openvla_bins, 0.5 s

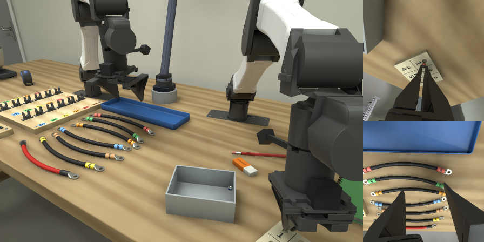R -149 -72 722, 2 89 45, 94 13 -31, 75. L 167 159 394, 1 97 24, 100 0 -3, 7. Camera 344, 0 -91 -42

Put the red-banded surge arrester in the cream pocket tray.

128 128 128 128 128 128 255 128 135 133 133 128 128 11
